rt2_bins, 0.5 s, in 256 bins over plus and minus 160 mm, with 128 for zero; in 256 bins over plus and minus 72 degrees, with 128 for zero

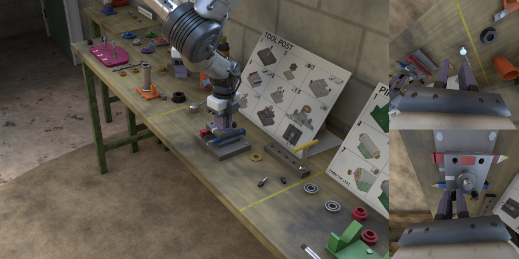R -14 -29 105, 0 0 -100, 99 13 0, 12. L 0 219 179, 0 -1 -100, 68 73 -1, 24. Base. Camera -717 -904 818, 47 69 -55, 82 -57 -1

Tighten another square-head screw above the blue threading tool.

0 128 128 128 128 128 169 199 128 128 128 128 128 128 191 128 128 128
